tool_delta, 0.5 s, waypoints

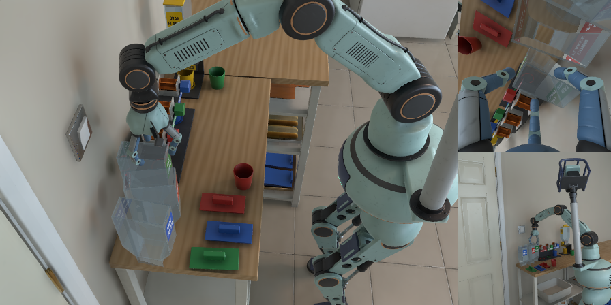R -192 839 719, -1 100 -1, -99 -1 10, 73, tips 0 -45 146, 39 22 146, -38 22 147. Base. Camera 1878, -1 76 64, 100 1 0

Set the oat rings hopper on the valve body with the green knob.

R500500515500500500501t500500500i500499500m500500500 B500500500
